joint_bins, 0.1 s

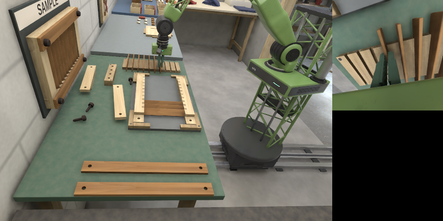R joints 13 43 110 0 28 93, 795 -171 17, 0 0 -100, 96 -27 0, 5. Torso joints 608. Base. Camera 1204 900 564, -33 -73 -60, -94 34 11

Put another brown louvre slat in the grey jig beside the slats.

128 127 128 128 130 128 0 128 128 128 128
